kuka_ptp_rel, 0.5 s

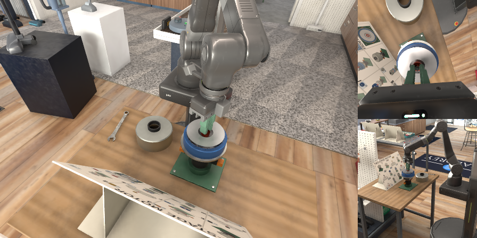R joints -34 29 88 0 63 145, 479 206 199, 0 0 -100, -94 35 0, 12. Torso joints 453. Base. Camera 884 291 614, -67 -28 -69, -42 91 4

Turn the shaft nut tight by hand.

PTP_REL {A1 -0.01, A2 0.06, A3 -0.13, A4 0.04, A5 0.12, A6 20.25}
GRIP(26.8)
